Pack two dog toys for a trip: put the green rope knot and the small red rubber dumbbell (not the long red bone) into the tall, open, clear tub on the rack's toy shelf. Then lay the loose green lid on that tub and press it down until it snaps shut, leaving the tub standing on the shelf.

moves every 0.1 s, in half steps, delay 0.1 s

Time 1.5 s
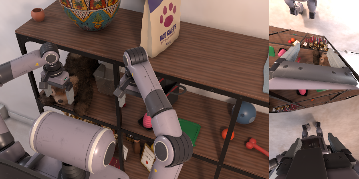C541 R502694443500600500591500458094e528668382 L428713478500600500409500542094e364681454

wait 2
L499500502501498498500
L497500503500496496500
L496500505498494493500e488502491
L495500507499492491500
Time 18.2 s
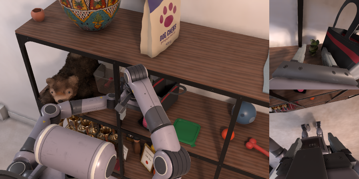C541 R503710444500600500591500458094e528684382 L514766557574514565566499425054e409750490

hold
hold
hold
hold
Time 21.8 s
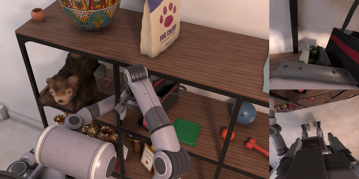C541 R502710444500600500591500458094e528684382 L526769567574511566567500425032e435757480

L489474496500498500500
L475448493499494502500
L459430495499488504500
L447424504496480505500
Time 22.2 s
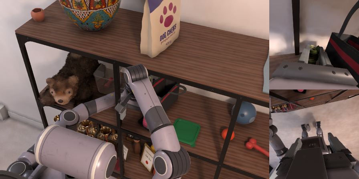C541 R502710444500600500591500458094e528684382 L524763566573511568568500427032e428750484

L438424518493474506500
L431426526491470507500e480426486
L434438529488472508500e485452488
L443452528489476507500
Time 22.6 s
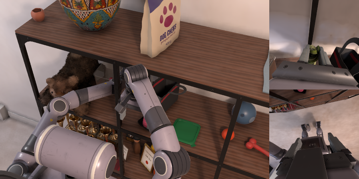C541 R502710443500600500591500458094e528685382 L508744570556518581582500443032e420729482

L465470519494486504500
hold
L499500502
hold
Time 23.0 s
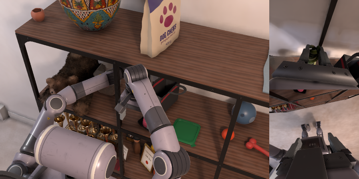C541 R502710444500600500591500458094e528685382 L502739573548523584587501450032e420727482

L498498499
L479486499492496504500
L451472499482492508500
L430472510476490512500
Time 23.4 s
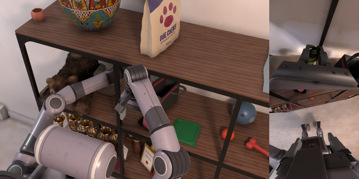C541 R503711444500600500591500458094e528685382 L499737573546527584588500452032e417724481

L420486526474490514500
L421506524471492515500
L425522506468494516500
L434546493469496514500
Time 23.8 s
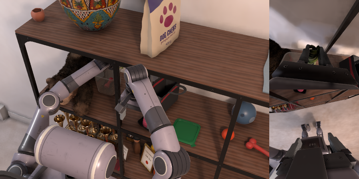C541 R503710444500600500591500458094e528685382 L484735577538546580590500457032e414724482

L443570487472498513500
L459586491479498511500e467512513
L475588493486500508500e472514511
L489570496494500504500e479514509
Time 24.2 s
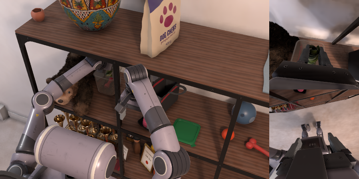C541 R502710444500600500591500458094e528685382 L471751575530566569591500459032e405727485

L496548499
L498524499
L500508500498500499515
hold
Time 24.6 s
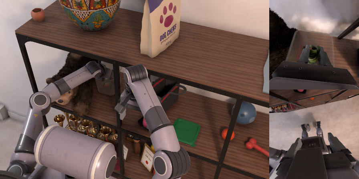C541 R502710444500600500591500458094e528685382 L470760574530567568591501459032e403728486

L500500500500500500500
hold
L500498500
hold
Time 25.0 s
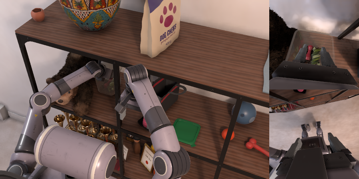C541 R502710444500600500591500458094e528685382 L470760574530568567591500459047e403729486

hold
hold
hold
hold
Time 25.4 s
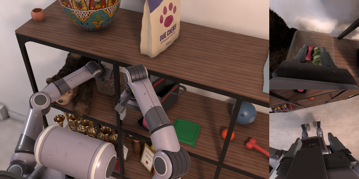C541 R502710444500600500591500458094e528685382 L470760574530568567591500459047e403729486

hold
hold
hold
hold
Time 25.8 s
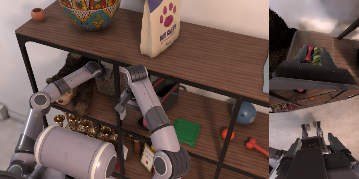C541 R502710444500600500591500458094e528685382 L470760574530568567591500459047e403728486

hold
hold
hold
hold
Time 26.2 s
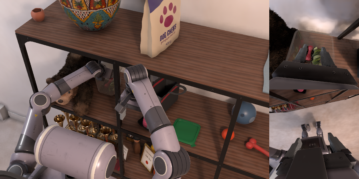C541 R502710444500600500591500458094e528685382 L470760574530568567591500459047e403729486

hold
hold
hold
hold
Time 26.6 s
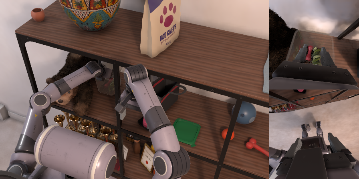C541 R502710444500600500591500458094e528685382 L470760574530568567591500459047e403729486

hold
hold
hold
hold
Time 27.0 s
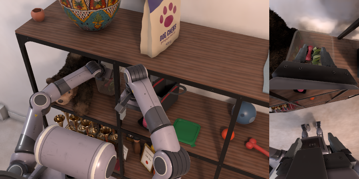C541 R502710444500600500591500458094e528685382 L470760574530568567591500459047e403729486

hold
hold
hold
hold
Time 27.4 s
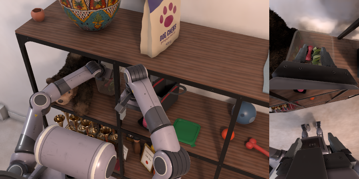C541 R502710444500600500591500458094e528685382 L470760574530568567591500459047e403729486

hold
L500472500
L500448500
L501460498
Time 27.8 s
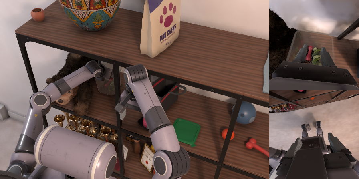C541 R502710444500600500591500458094e528685382 L470758575530568567591500459047e404728486

L500488500e504504501
L499500502500500500495e500514506
L501482492501502503500
L505450476505506504500
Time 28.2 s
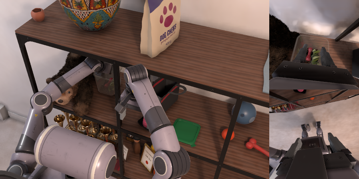C541 R502710444500600500591500458094e528685382 L470753574530568567591500459047e405728486

L510446457511514506500
L515474437515522512495
L518500428520526516500
L518512423520528514495
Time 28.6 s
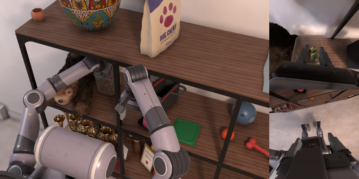C541 R502710444500600500591500458094e528685382 L472744565533564569586509450037e398723484

L511516419519530513500
L505518417519530513500e443488487
L498520414519530511500e442490485
L491520405519530511500
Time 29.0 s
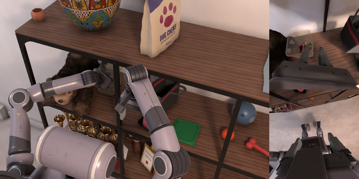C541 R502710444500600500591500458094e528685382 L474747547542557571572527436032e385720482

L484520400519530511500
L482522399520530510500
L484522398520530510500
L489522398519530511500
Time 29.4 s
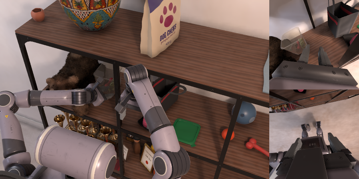C541 R502710444500600500591500458094e528685382 L471751525554549568553543427032e371720478

L506522402519528511500
L525524409521528512500e513490500
L547524419522528515500
L568522431522526515500
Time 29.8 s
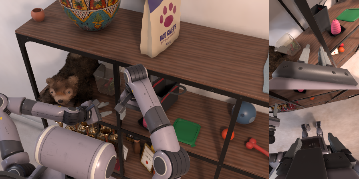C541 R502710444500600500591500458094e528685382 L473756503564543563532559426032e367721477

L587522445522526515500
L596520459523526513500
L602516472521526512500e602480502
L608514485521528512500e596484495
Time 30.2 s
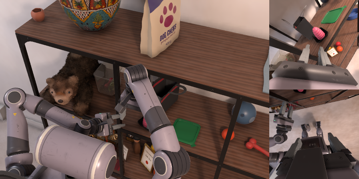C541 R503710444500600500591500458094e528685382 L491761491572540557511574434032e386717480

L608510497521530512500e587498496
L607510506519530511500e579504495
L603506510522528510500
L600506513523526513500
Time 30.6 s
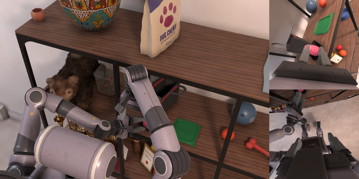C541 R502710444500600500591499458094e528684382 L515763489579539547490584447032e407715479

L599506515527524514500
L599506515527522514500e584512469
L598514517527520514500
L595526520525518513500
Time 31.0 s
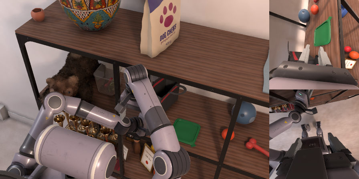C541 R502710444500600500591500458094e528685382 L537765492583540539472590467032e425716473

L579528517518514509500
L555524514511508504500
L527518512
L510506508
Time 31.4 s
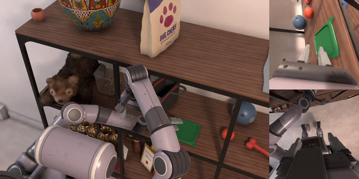C541 R503710444500600500591500458094e528685382 L554772495584541536463591483032e442722465

L500500504500500500500
hold
hold
L500502500
L500506500
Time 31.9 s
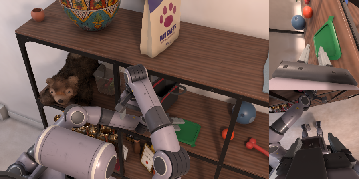C541 R502710444500600500591500458094e528685382 L555773496584541536462591484032e444723464

L500510500
L500510500
L498508499
L498510499
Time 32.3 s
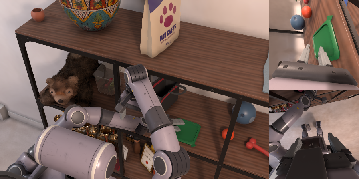C541 R502710444500600500591500458094e528685382 L555774496584541536462591484032e443725465

L500510500
L500510500
L500508500
L500500500
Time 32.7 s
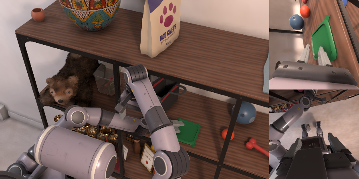C541 R502710444500600500591500458094e528685382 L555776496584541536463591484031e443726466

hold
hold
hold
hold
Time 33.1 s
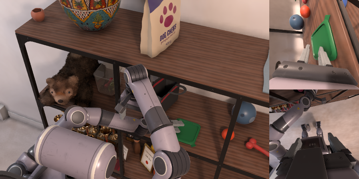C541 R502710444500600500591500458094e528685382 L555776496584541536463591484032e443726466

hold
L500504500
L498506499
L487506495
L473508488e476486512
L466506483e474482514
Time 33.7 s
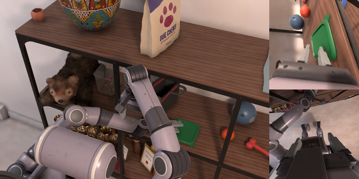C541 R502710443500600500591500458094e528685382 L553776495584540536463591484031e442726467

L464506482e470486517
L461508484e472484513
L461506485e472478507
L460506487e471482509
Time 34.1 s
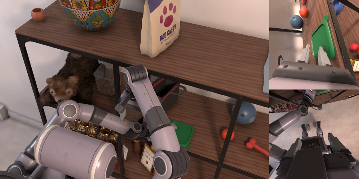C541 R502710443500600500591500458094e528685382 L545776491584540536463592484031e436723470

L459506489e470486512
L460504492
L465498491
L479482494
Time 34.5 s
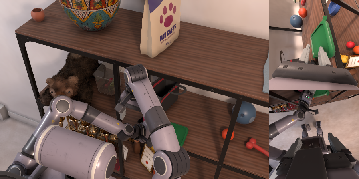C541 R502710444500600500591500458094e528685382 L537776489584540536463592484031e429719473

L491468495
L499476497
hold
L500500500
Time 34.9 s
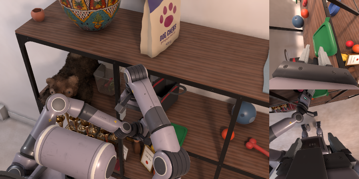C541 R502710443500600500591500458094e528685382 L535771488584541536462591484032e426714471

hold
L497500497501500498500
L489502477503494493500
L479502452507488486500
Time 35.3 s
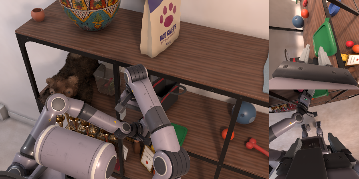C541 R502710444500600500591500458094e528685382 L534772487584540537464592484032e426714472

L475502435512484479500
L475506435513482475500
L491524454514482473500
L509538476516482474500
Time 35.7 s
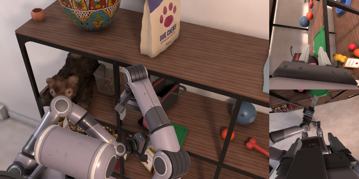C541 R502710444500600500591500458094e528685382 L529773474584522550481598489032e429719473

L519542488515480476500
L524534494515478478500e564582483
L530520507512478485500e545578489
L534508519505480493500e529562491
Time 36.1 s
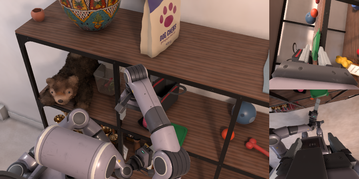C541 R502710443500600500591500458094e528685382 L534781472577502564499600499032e444734470

L527502521501486498500e514540497
L518500515500494500500e504524501
L509500510
hold
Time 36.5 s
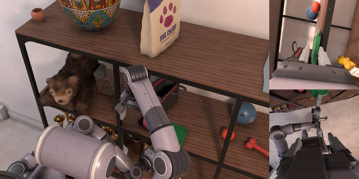C541 R502710444500600500591500458094e528685382 L539782476571500571500600500032e448745469

hold
L500500500500500500468
hold
hold
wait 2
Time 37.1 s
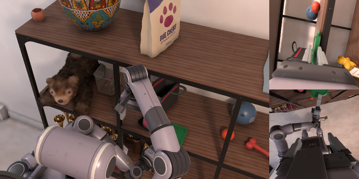C541 R502710444500600500591500458094e528685382 L539782476571500571500600500006e448745469

hold
hold
hold
L493498502500510500500
L485498501502520501500
